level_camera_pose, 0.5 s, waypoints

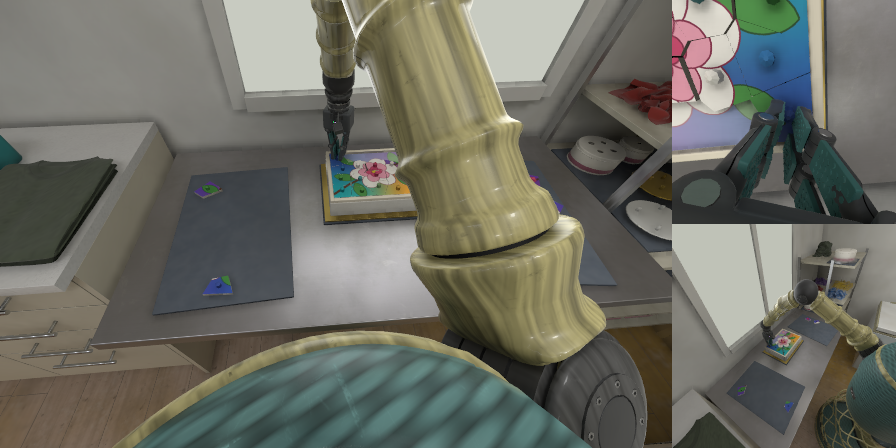R 9 549 766, 1 100 0, -95 1 32, 12. Base. Head -32 50. Camera 1430, 0 77 64, 100 0 0
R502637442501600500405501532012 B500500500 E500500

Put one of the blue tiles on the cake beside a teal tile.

R502638442500600500405500532022
